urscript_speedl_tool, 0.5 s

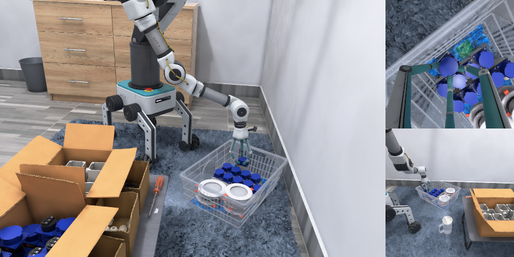R 292 814 1357, 14 99 -2, -21 1 -98, 33, tips 0 -33 199, 13 14 201, -13 9 199. Base. Camera 915, 2 42 91, 100 -4 0

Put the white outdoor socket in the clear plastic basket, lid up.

speedl(in_tool([-0.009, 0.003, 0.049, 0.00, 0.00, 0.00]), a=5)
rq_move(230)
set_thumb([0.000, 0.000, 0.000])
set_index([0.000, 0.000, 0.000])
set_middle([0.000, 0.000, 0.000])
set_base([0.000, 0.000, 0.000])
